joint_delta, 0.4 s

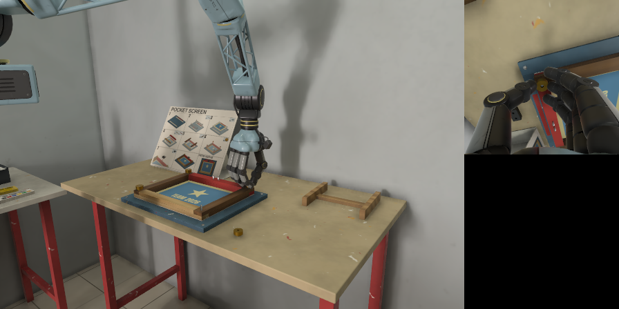R joints 32 74 42 91 114 -45 38, 752 -37 68, -3 0 -100, -100 -7 3, 19, tips 0 -21 176, 30 12 176, 0 21 178, -30 14 176. Torso joints 777. Camera 168 -948 433, 48 84 -25, 86 -50 -2

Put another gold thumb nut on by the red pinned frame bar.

R471471443502576551893486t500509497i500501500m500488496r500500500
